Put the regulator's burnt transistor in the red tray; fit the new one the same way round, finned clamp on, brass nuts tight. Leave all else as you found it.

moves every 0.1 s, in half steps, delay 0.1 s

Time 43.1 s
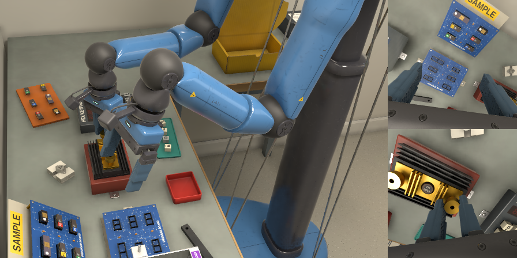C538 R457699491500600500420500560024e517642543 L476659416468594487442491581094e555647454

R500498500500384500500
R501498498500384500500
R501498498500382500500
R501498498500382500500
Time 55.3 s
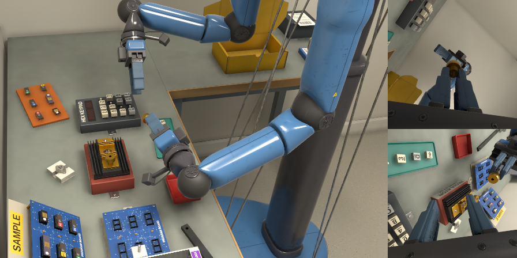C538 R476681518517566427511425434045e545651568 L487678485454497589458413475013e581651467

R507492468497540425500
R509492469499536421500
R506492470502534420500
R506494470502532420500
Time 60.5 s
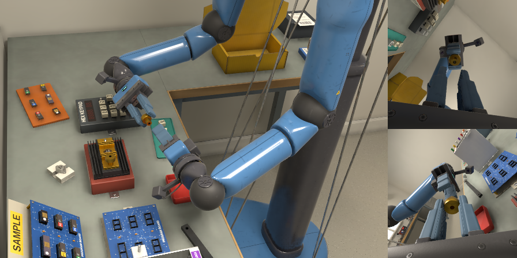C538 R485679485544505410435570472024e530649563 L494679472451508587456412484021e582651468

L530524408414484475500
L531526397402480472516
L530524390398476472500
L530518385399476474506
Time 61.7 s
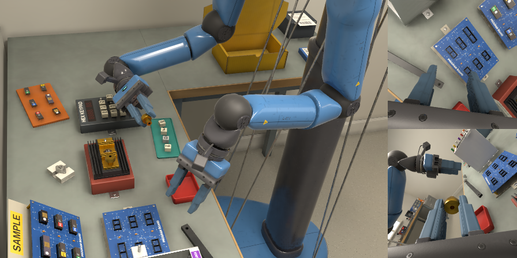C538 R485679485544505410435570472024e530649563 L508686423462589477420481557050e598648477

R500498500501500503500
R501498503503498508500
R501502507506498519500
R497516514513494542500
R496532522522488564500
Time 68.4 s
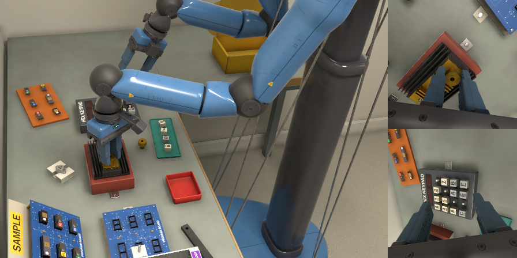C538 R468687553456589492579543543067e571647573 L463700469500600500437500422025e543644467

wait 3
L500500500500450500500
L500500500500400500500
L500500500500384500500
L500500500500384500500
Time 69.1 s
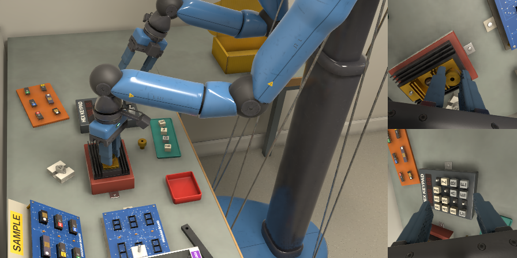C538 R468687553456589492579543543067e571647573 L463700469500600500470500405024e543644467

L500500500500384500500
L500500500500384500500
L500500500500384500500
L500500500500382500500
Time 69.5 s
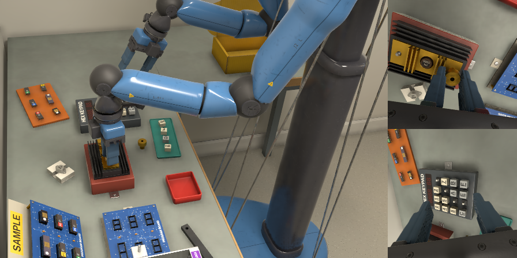C538 R468687553456589492579543543067e571647573 L463700469500600500554500416024e543644467

L500500500500382500500
L500500500500382500500
L500500500500384500500
L500500500500384500500
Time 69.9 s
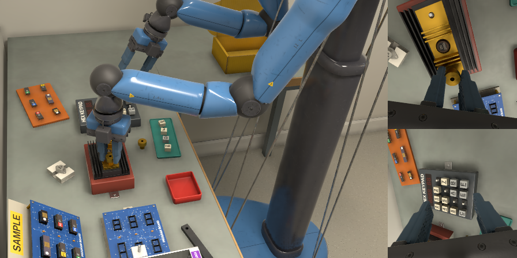C538 R468687553456589492579543543067e571647573 L463700469500600500599500490024e543644467

L500500500500384500500
L500500500500384500500
L500500500500382500500
L500500500500390500510
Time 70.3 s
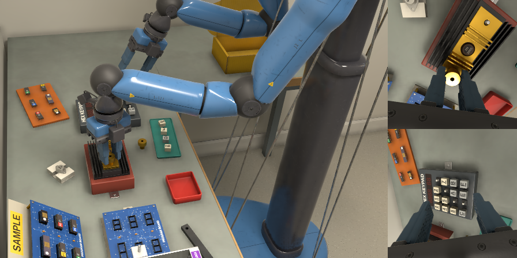C538 R468687553456589492579543543067e571647573 L463700469500600500571500570024e543644467

L500500500500432500509
hold
L500500500500496500500
L500498500500508500500
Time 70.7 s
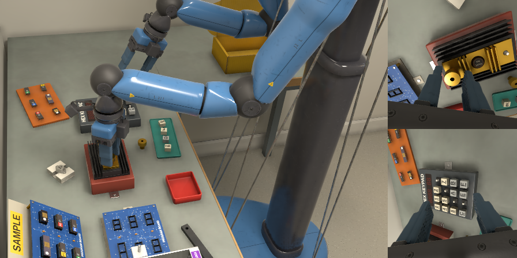C538 R468687553456589492579543543067e571647573 L463700469500600500526500597033e543644467

L500498500500550500500
L500500500500594500500
L500500500500614500500
L500498500500618500500
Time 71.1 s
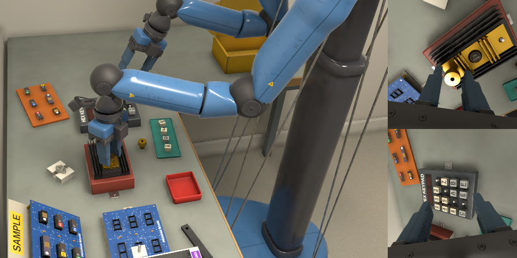C538 R468687553456589492579543543067e571647573 L463700469500600500559500581033e543644467

L500498500500618500500
L500500500500618500500
L500500500500618500500
L500500500500618500500
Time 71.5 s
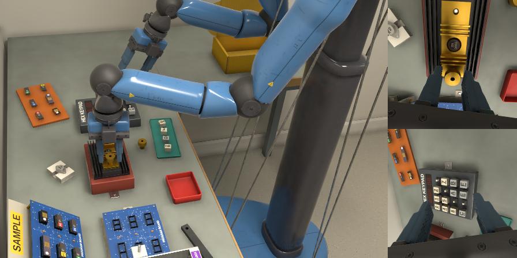C538 R468687553456589492579543543067e571647573 L463700469500600500600500504033e543644467

L502500501500618500500
L502500501500618500500
L500500500500616500500
L500498500500616500500
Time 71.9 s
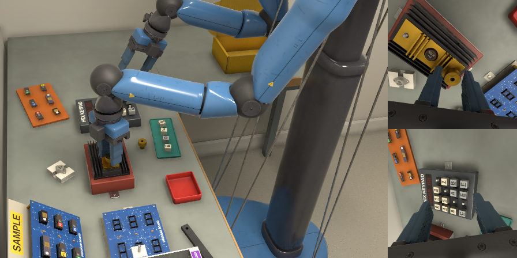C538 R468687553456589492579543543067e571647573 L463700469500600500565500424033e543644467

L500498500500618500500
L500500500500618500500
L500500500500618500500
L500500500500618500500
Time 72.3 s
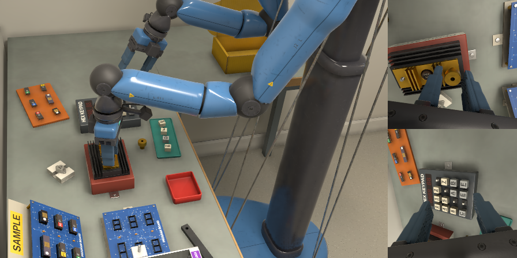C538 R468687553456589492579543543067e571647573 L463700469500600500482500402033e543644467

L500500500500618500500
L500498500500618500500
L500498500499618502500
L500500500499618502500
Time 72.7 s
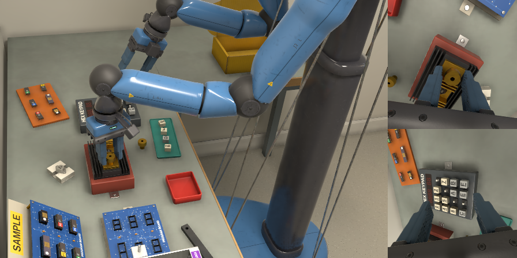C538 R468687553456589492579543543067e571647573 L463700469500600500412501453033e543644467

L500500500500616500500
L500500500500618500500
L500500500500618500500
L501500498500618500500
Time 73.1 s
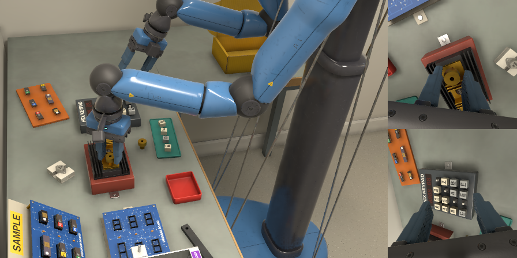C538 R468687553456589492579543543067e571647573 L463700469500600500408500539033e543644467

L500498500500618500500
L502498501500608500479
L500500500500568500500
L500500500500524500500
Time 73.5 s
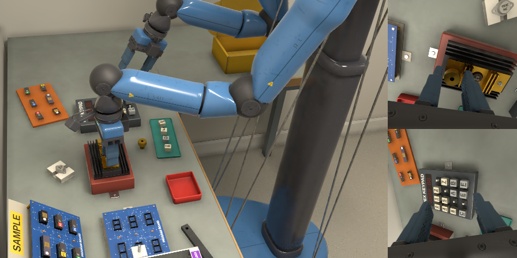C538 R468687553456589492579543543067e571647573 L463700469500600500471500596033e543644467

hold
hold
hold
hold
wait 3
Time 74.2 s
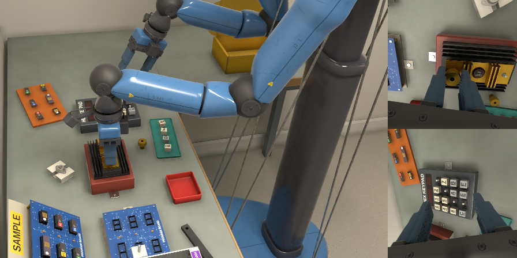C538 R468687553456589492579543543067e571647573 L463700469500600500481500598024e543644467

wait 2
L502498501500450500500
L502498501500400500500
L502498501500384500500
L502498501500384500500
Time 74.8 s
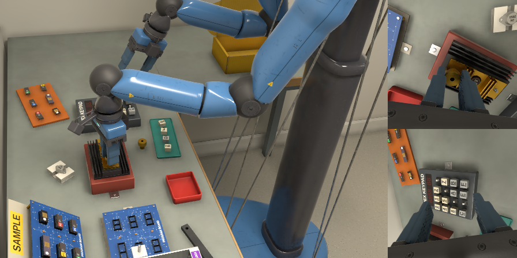C538 R468687553456589492579543543067e571647573 L463700469500600500438500578024e543644467

L502498501500382500500
L502498501500382500500
L502498501500382500500
L500498500500382500500
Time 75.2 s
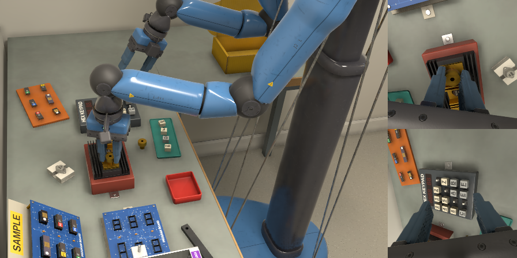C538 R468687553456589492579543543067e571647573 L463700469500600500400500500024e543644467

L500498500498382499500
L500498500498382499500
L500498500500382500500
L500498500500382500500
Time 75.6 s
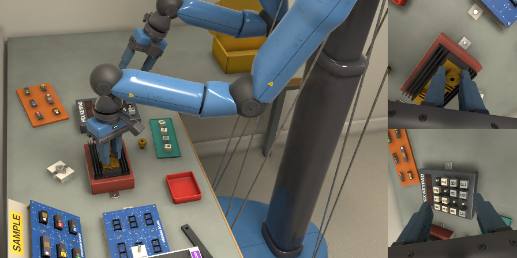C538 R468687553456589492579543543067e571647573 L463700469500600500437500422024e543644467

L500498500500382500500
L500498500500382500500
L500498500500382500500
L500498500500382500500
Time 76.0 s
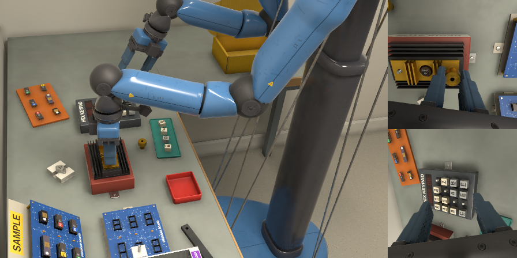C538 R468687553456589492579543543067e571647573 L463700469500600500522500403024e543644467

L500498500500384500500
L500498500500382500500
L500498500500382500500
L500498500500382500500
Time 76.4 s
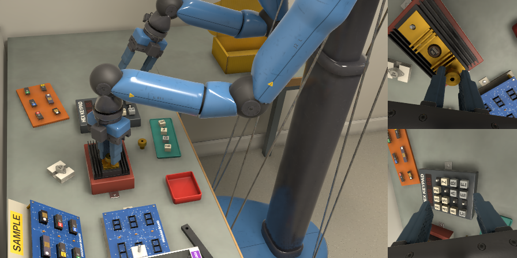C538 R468687553456589492579543543067e571647573 L463700469500600500590500457024e543644467

L500498500500382500500
L500498500500382500500
L500498500500382500500
L500498500500384500500
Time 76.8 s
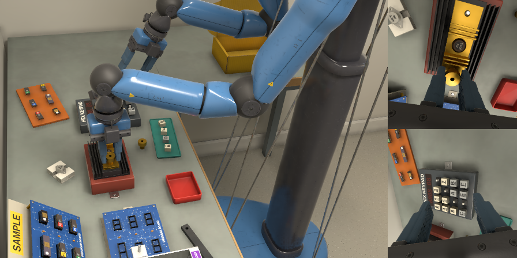C538 R468687553456589492579543543067e571647573 L463700469500600500590500543024e543644467

L500498500500382500500
L500498500500390500510
L502498501500432500509
L502498501500476500500
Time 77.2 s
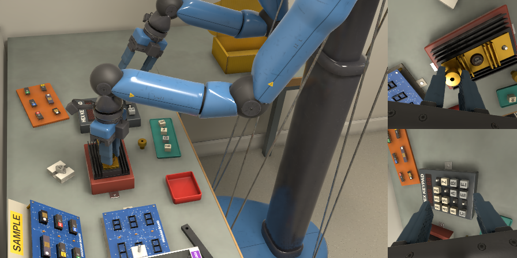C538 R468687553456589492579543543067e571647573 L463700469500600500530500595024e543644467

hold
hold
hold
L500500500500510500500
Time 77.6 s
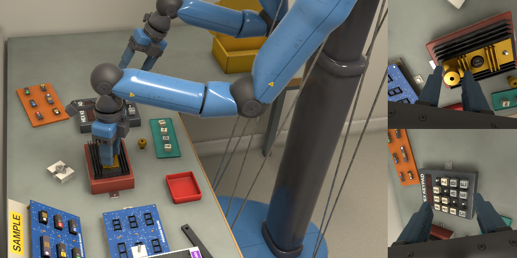C538 R468687553456589492579543543067e571647573 L463699469500600500525500597033e543644467

L500500500500550500500
L500500500500594500500
L500498500500614500500
L500498500500618500500
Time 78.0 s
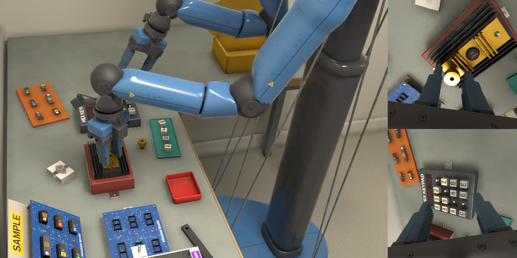C538 R468687553456589492579543543067e571647573 L463699469500600500567500574033e543644467

L500500500500618500500
L500500500500618500500
L500500500500618500500
L500498500500618500500
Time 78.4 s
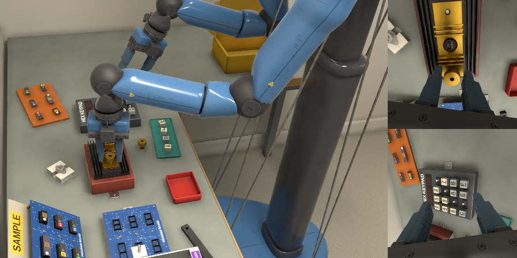C538 R468687553456589492579543543067e571647573 L463699469500600500600500493033e543644467

L500500500500616500500
L500500500500616500500
L500500500500618500500
L500498500500618500500
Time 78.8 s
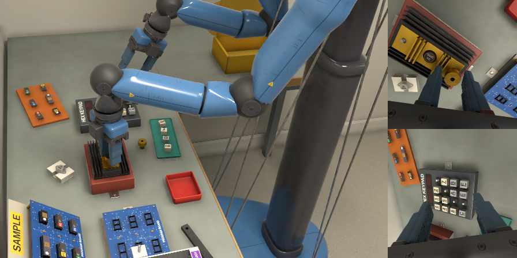C538 R468687553456589492579543543067e571647573 L463699469500600500557500418033e543644467

L500498500500618500500
L500500500500618500500
L500500500500618500500
L500500500500618500500
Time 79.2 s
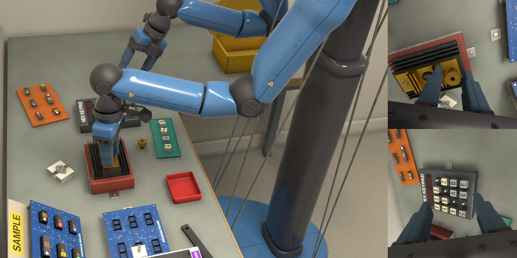C538 R468687553456589492579543543067e571647573 L463699469500600500471500404033e543644467

L500498500500618500500
L500498500500618500500
L500500500500616500500
L500500500500618500500
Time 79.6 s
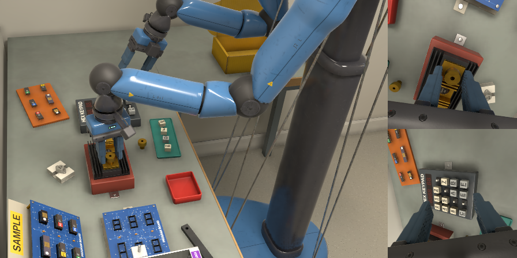C538 R468687553456589492579543543067e571647573 L463699469500600500407500463033e543644467

L500500500499618502500
L500498500499618502500
L503500499500618500500
L502500501500618500500
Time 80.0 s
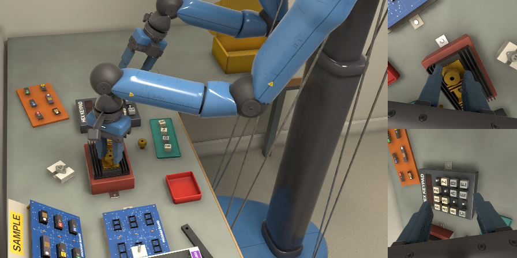C538 R468687553456589492579543543067e571647573 L463699469500600500413500550033e543644467

L500500500500616500500
L500500500500610500479
L500500500500568500500
L500500500500524500500
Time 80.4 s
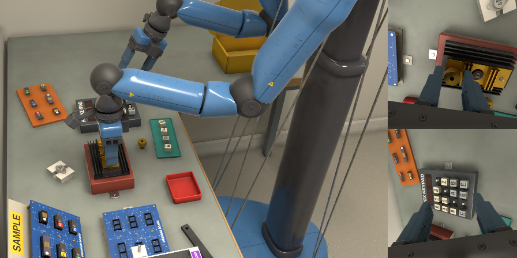C538 R468687553456589492579543543067e571647573 L463699469500600500477500597033e543644467

hold
hold
hold
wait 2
L500498500500450500500
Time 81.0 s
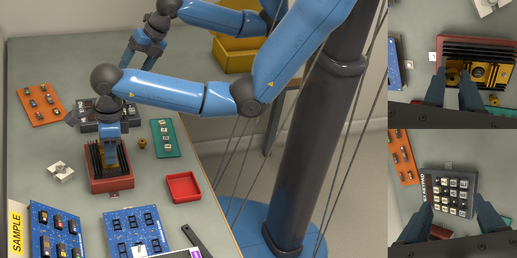C538 R468687553456589492579543543067e571647573 L463699469500600500481500598024e543644467

L500498500500400500500
L500498500500384500500
L500498500500382500500
L500498500500382500500
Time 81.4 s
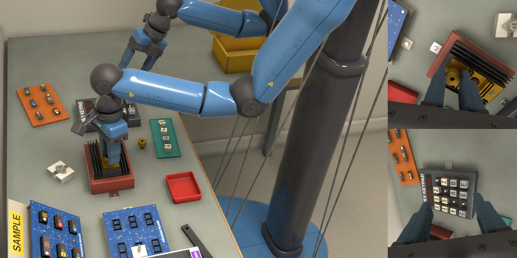C538 R468687553456589492579543543067e571647573 L463699469500600500430500571024e543644467

L500498500500382500500
L500498500500382500500
L500498500500382500500
L500498500500382500500
